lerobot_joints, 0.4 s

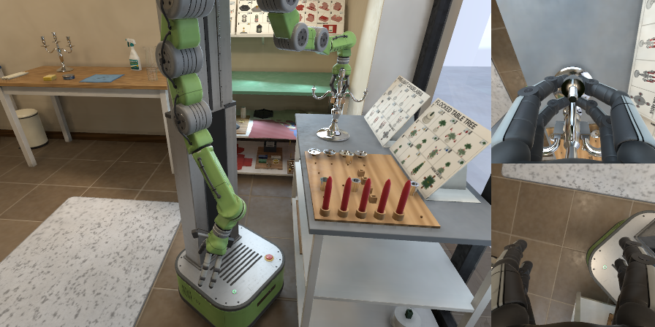R joints 3 -18 16 41 137 63 41, 171 -288 571, -20 -34 -92, -75 66 -8, 126, tips 18 -74 147, 18 74 147, -18 74 147, -18 -74 147. L joints 88 34 36 20 34 -108 152, 94 771 935, -1 2 -100, 90 44 0, 5, tips 18 10 145, 18 -11 146, -18 -11 146, -18 10 147. Torso joints 803. Base. Camera 742 -732 1379, -57 66 -49, 76 65 -1
{"right_j1.pos": 2.5, "right_j2.pos": -18.3, "right_j3.pos": 16.1, "right_j4.pos": 41.4, "right_j5.pos": 137.3, "right_j6.pos": 62.7, "right_j7.pos": 40.6, "right_grip.pos": 100, "right_thumb_x.pos": 18.4, "right_thumb_y.pos": -73.9, "right_thumb_z.pos": 146.7, "right_index_x.pos": 18.4, "right_index_y.pos": 73.8, "right_index_z.pos": 146.7, "right_middle_x.pos": -18.4, "right_middle_y.pos": 73.7, "right_middle_z.pos": 146.7, "right_ring_x.pos": -18.4, "right_ring_y.pos": -73.7, "right_ring_z.pos": 146.7, "left_j1.pos": 88.3, "left_j2.pos": 33.6, "left_j3.pos": 36.1, "left_j4.pos": 20.1, "left_j5.pos": 33.7, "left_j6.pos": -107.7, "left_j7.pos": 152.4, "left_grip.pos": 4, "left_thumb_x.pos": 18.1, "left_thumb_y.pos": 10.1, "left_thumb_z.pos": 145.3, "left_index_x.pos": 18.4, "left_index_y.pos": -11.1, "left_index_z.pos": 146.2, "left_middle_x.pos": -18.4, "left_middle_y.pos": -11.0, "left_middle_z.pos": 145.8, "left_ring_x.pos": -18.4, "left_ring_y.pos": 10.2, "left_ring_z.pos": 146.6, "t1.pos": 803.3, "forward.pos": 0.0, "left.pos": 0.0, "turn_left.pos": 0.0}

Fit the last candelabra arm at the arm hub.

{"right_j1.pos": 2.5, "right_j2.pos": -18.3, "right_j3.pos": 16.1, "right_j4.pos": 41.4, "right_j5.pos": 137.3, "right_j6.pos": 62.7, "right_j7.pos": 40.7, "right_grip.pos": 100, "right_thumb_x.pos": 18.4, "right_thumb_y.pos": -73.8, "right_thumb_z.pos": 146.7, "right_index_x.pos": 18.4, "right_index_y.pos": 73.6, "right_index_z.pos": 146.7, "right_middle_x.pos": -18.4, "right_middle_y.pos": 73.6, "right_middle_z.pos": 146.7, "right_ring_x.pos": -18.4, "right_ring_y.pos": -73.6, "right_ring_z.pos": 146.7, "left_j1.pos": 88.3, "left_j2.pos": 33.6, "left_j3.pos": 36.0, "left_j4.pos": 20.1, "left_j5.pos": 33.6, "left_j6.pos": -107.6, "left_j7.pos": 152.4, "left_grip.pos": 4, "left_thumb_x.pos": 18.2, "left_thumb_y.pos": 11.4, "left_thumb_z.pos": 145.4, "left_index_x.pos": 18.4, "left_index_y.pos": -12.3, "left_index_z.pos": 146.3, "left_middle_x.pos": -18.4, "left_middle_y.pos": -12.1, "left_middle_z.pos": 145.9, "left_ring_x.pos": -18.4, "left_ring_y.pos": 11.4, "left_ring_z.pos": 146.8, "t1.pos": 803.3, "forward.pos": 0.0, "left.pos": 0.0, "turn_left.pos": 0.0}
